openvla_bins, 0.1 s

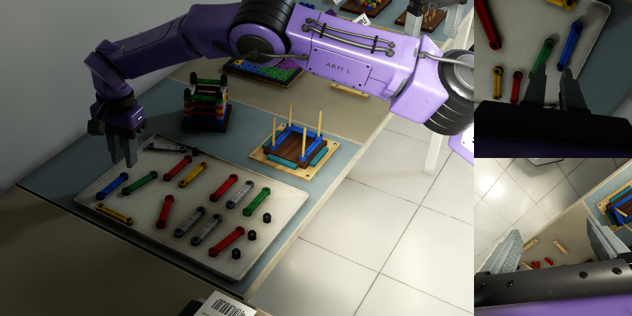R 387 -244 1249, 0 79 62, -88 29 -37, 94. L -224 -1 1245, 1 79 61, -90 -26 35, 23. Base. Camera 1622, 0 -79 -62

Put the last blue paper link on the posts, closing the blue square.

128 128 128 128 128 128 255 124 131 129 127 130 132 63 128 128 128
